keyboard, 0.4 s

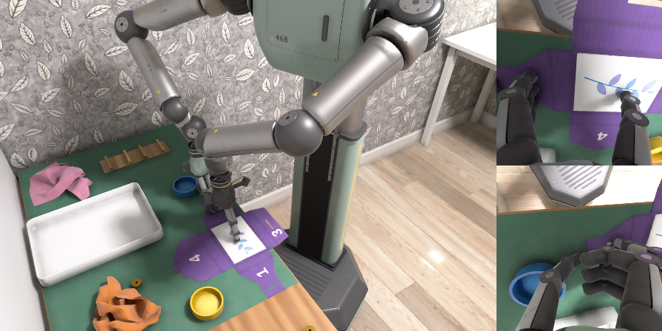R -157 921 974, 9 98 -16, 50 -18 -85, 0, tips 0 0 145, 23 11 108, 0 12 109, -23 11 108. L -91 925 847, 2 100 -4, 51 -4 -86, 126, tips 0 76 145, 23 -74 147, 0 -74 146, -23 -74 146. Base. Camera 1705, -1 64 77, 100 2 0

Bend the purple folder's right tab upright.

R> a2 f1 w2 k2 l1
